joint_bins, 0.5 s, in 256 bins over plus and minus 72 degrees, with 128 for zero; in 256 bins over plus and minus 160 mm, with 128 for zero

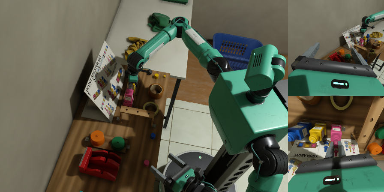R joints 58 82 -66 117 -101 82 -135, 474 -452 187, 9 -1 -100, 17 99 0, 14. L joints 26 35 -1 136 -101 64 -29, 497 152 444, 52 -85 -13, -82 -44 -38, 110. Torso joints 719. Camera 766 530 1426, -23 -57 -79, -96 25 9

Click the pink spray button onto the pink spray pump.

125 126 126 126 125 124 128 0 129 128 127 127 128 128 128 255 128
